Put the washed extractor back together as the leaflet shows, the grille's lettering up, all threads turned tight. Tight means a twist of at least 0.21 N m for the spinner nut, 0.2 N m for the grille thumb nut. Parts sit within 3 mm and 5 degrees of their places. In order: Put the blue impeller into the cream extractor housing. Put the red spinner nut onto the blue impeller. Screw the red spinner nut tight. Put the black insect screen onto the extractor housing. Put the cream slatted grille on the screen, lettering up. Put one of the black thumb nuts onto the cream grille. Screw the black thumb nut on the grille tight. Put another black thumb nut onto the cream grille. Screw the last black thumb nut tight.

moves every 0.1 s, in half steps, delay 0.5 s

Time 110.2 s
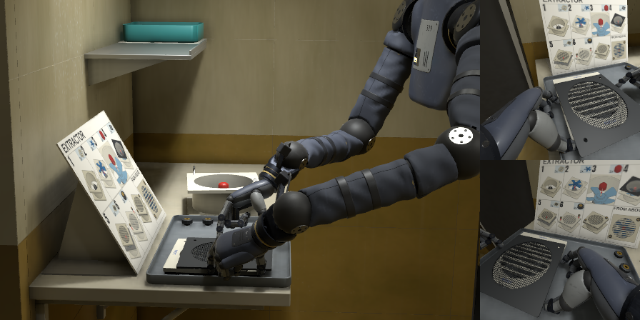C513 R502636665496582443400499506055t515499625i515594625m506544574r490540566l479539560e576598757 L498636613502582557600501495055t515501625i515405625m506456574r490460566l479461559e596574590

Li502501500
hold
R501482496t502501500 L501484506t503499501
R501458494 L500460510i502501501
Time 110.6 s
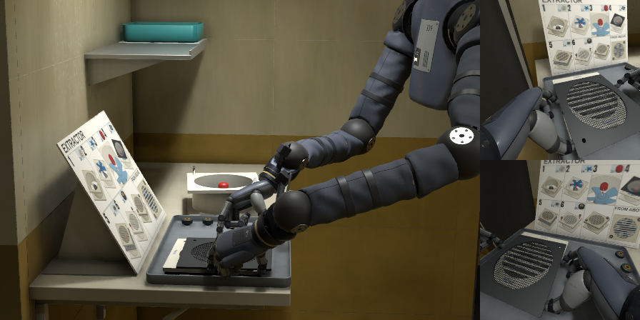C513 R501636664495582443400499506055t514499624i515594625m506544574r490540566l479539560e576598756 L498636613502582557600501495055t514501624i514405625m506456574r490460566l479461559e597574590

R496438511500502500500t503500500 L495438525
R493428535t504500500i502499500 L488428549502502500500t504499500
R489428555498502500500t505500500e484492548 L482430570502504500500t503501500i502502500
R485434566498504500500e485492554 L478436581500506500500t502501500i501502500m500500499
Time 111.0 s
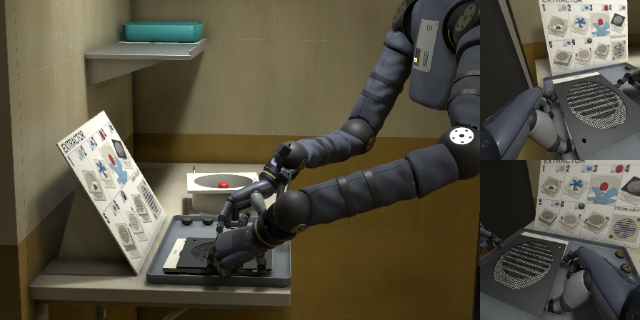C513 R501635664496582443400499506055t513499624i514595625m506544574r490540566l479539560e576598756 L498635614502582557600501495055t514501624i514405625m506456574r490460566l479461559e597573589

R485442573498504500500t506500501i502498501e489490557 L478444587500506500500r500500499l500500499
R485446576t507501501e482484568 L480448590t502499500
R486450579i502499501e483480574 L483452595502504500500
R489456586498502500500t507501500i502499500e494480572 L486458599
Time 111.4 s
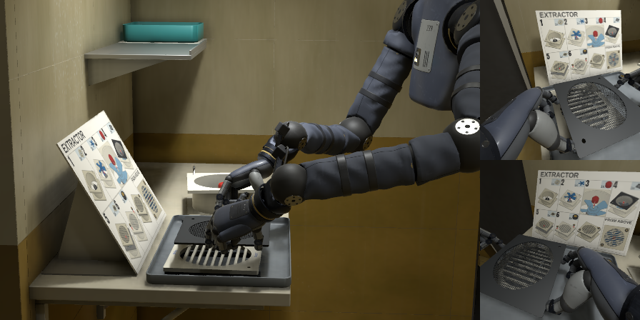C513 R500621672494582444400499508055t512499624i514595625m506544574r490540566l479539560e574597762 L496621621502582557600501494055t513501625i514406625m506456574r490460566l479461559e597568586

R493464588e504480574 L492466602
R492472590500498500500t507502500 L496474603m500500499
R494480593500496500500t507502501i502500500 L500480604502498500500
R496484593498496500500t507503501 L501484606
